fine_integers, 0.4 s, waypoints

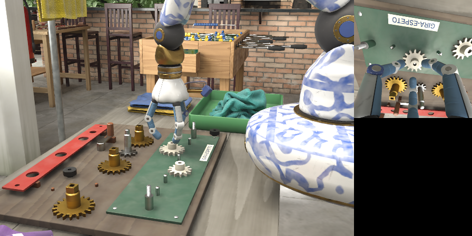R 429 -87 69, -1 0 -100, 36 93 -1, 44, tips 0 -28 146, 25 15 146, -28 16 147. Base. Camera 170 784 397, 26 -92 -30, -96 -27 0
42919,-8681,6900,-5733,-30757,108,4369,0,-2772,14624,2516,1457,14644,-2844,1622,14674,0,0,0

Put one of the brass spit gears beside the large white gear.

49138,-11342,9847,-7075,-30492,98,4028,0,-2841,14623,2387,1440,14647,-2507,1468,14616,3,1,0
